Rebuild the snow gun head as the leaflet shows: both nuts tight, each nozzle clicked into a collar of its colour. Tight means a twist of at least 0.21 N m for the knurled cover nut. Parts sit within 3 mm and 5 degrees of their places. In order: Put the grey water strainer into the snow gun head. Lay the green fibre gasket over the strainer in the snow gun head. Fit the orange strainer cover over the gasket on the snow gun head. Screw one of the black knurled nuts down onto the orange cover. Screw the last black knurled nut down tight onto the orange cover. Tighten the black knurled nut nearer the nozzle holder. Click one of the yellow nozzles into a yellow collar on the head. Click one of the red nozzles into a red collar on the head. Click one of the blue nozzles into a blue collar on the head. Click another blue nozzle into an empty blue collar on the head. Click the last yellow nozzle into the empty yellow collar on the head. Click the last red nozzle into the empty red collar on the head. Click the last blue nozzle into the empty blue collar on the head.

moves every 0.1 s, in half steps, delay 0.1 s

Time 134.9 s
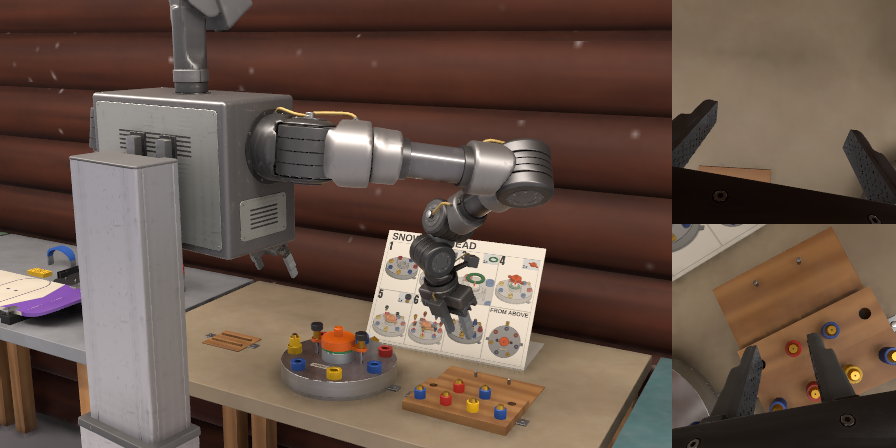C513 R567660659534589531568499427040e580561599 L462654766529588536578500437110e393561766

R496582502
R495560504502502501500
R496530502502502501500
R496510502
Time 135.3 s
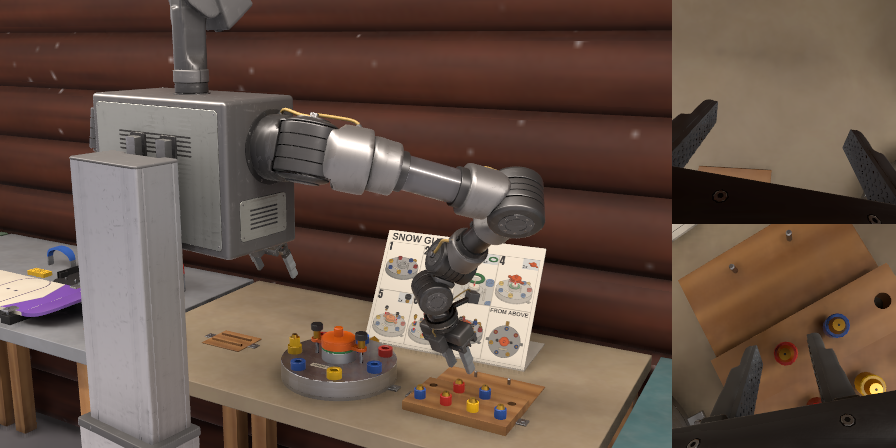C513 R567678659536588530565499424040e578573600 L462654767529588536578500437110e393561766

hold
hold
hold
hold
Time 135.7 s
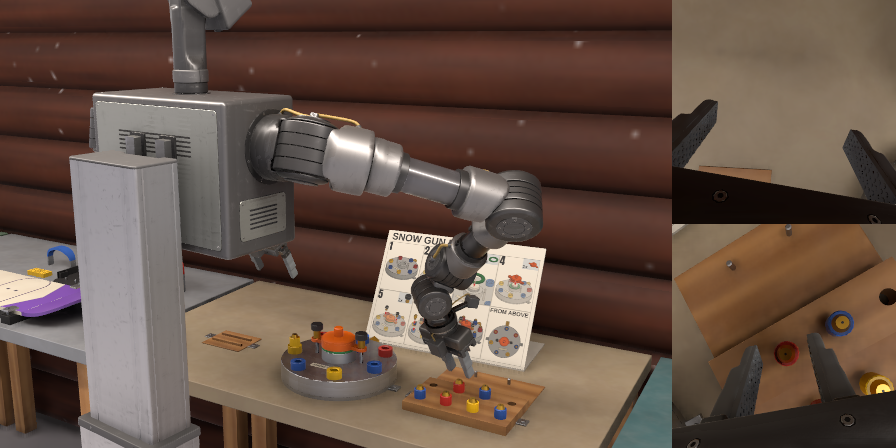C513 R567679659536588530565500424040e577574600 L462654767529588536578500437110e393561766

R500518503
R499536504
R499546502
R499540502
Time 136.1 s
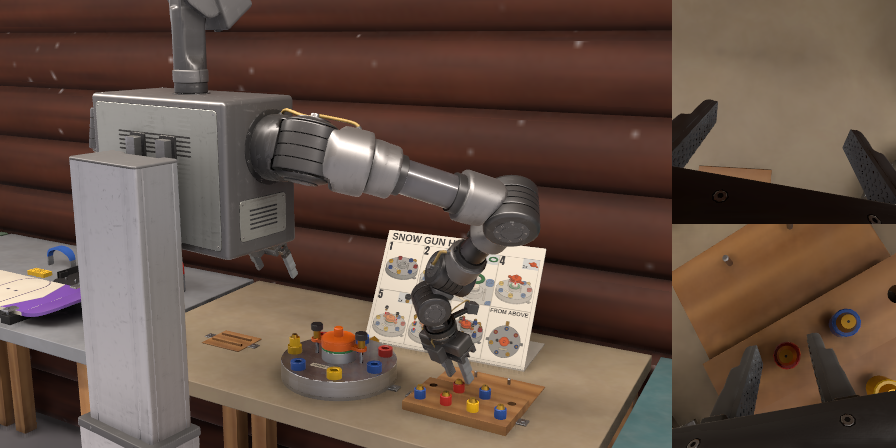C513 R567684659535588530565500424040e576577601 L462654766529588536578500437110e393561766

R500526500
R500508500
hold
R498498499500500500472
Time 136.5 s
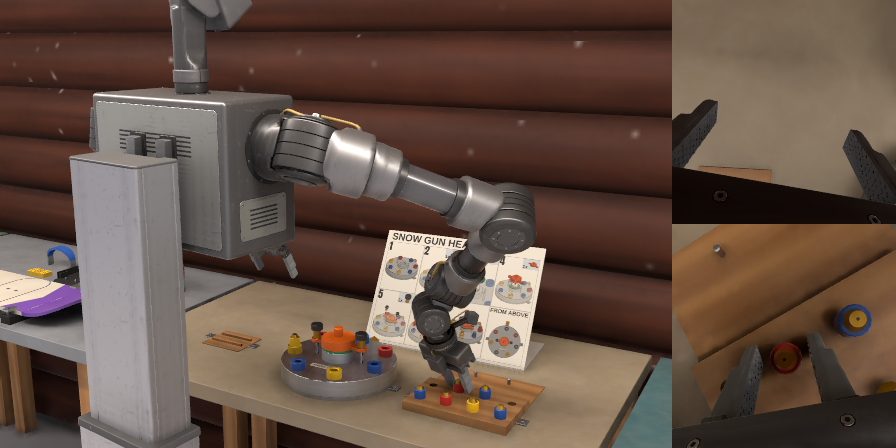C513 R567688659535588530565500424040e575580602 L462654767529588536578500437110e393561766

R500500500
hold
R500502500
hold
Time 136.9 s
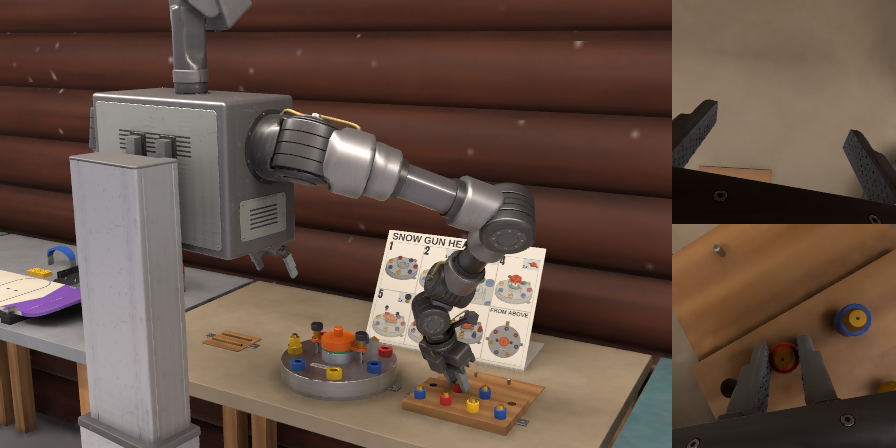C513 R567688659535588530565500424024e575580602 L462654767529588536578500437110e393561766

hold
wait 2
R500478500
R497454500500498500500
R490428510500486500500
